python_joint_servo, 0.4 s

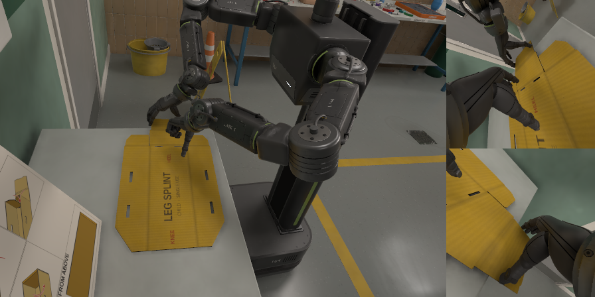R joints 94 24 -125 112 39 -66 113, 493 -63 805, 1 0 -100, 100 -5 1, 81, tips 14 -18 99, 18 91 103, 4 90 105, -11 96 99, -24 85 87. L joints 84 54 -102 118 66 -38 -11, 477 115 859, 30 8 -95, -21 98 2, 61, tips 13 11 103, 13 -89 104, 5 -37 62, -8 -34 56, -18 -33 50. Torso joints 676. Base. Camera 607 810 1460, -29 -71 -65, -96 25 15
right.servo_j([1.646, 0.425, -2.180, 1.958, 0.673, -1.158, 1.965])
right.gripper.move(0.081)
right.move_thumb(0.014, -0.018, 0.099)
right.move_index(0.018, 0.091, 0.103)
right.move_middle(0.004, 0.090, 0.105)
right.move_ring(-0.011, 0.096, 0.099)
right.move_little(-0.024, 0.085, 0.087)
left.servo_j([1.462, 0.946, -1.787, 2.065, 1.157, -0.658, -0.194])
left.gripper.move(0.061)
left.move_thumb(0.013, 0.011, 0.103)
left.move_index(0.013, -0.089, 0.104)
left.move_middle(0.005, -0.037, 0.062)
left.move_ring(-0.008, -0.034, 0.056)
left.move_little(-0.018, -0.033, 0.050)
torso.move(0.676)
base.move(0.000, 0.000, 0.000)

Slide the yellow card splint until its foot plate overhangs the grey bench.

right.servo_j([1.644, 0.428, -2.183, 1.957, 0.670, -1.157, 1.965])
right.gripper.move(0.073)
right.move_thumb(0.012, -0.011, 0.102)
right.move_index(0.018, 0.085, 0.106)
right.move_middle(0.004, 0.086, 0.105)
right.move_little(-0.024, 0.083, 0.088)
left.move_thumb(0.013, 0.010, 0.103)
left.move_ring(-0.008, -0.034, 0.055)
left.move_little(-0.017, -0.033, 0.050)
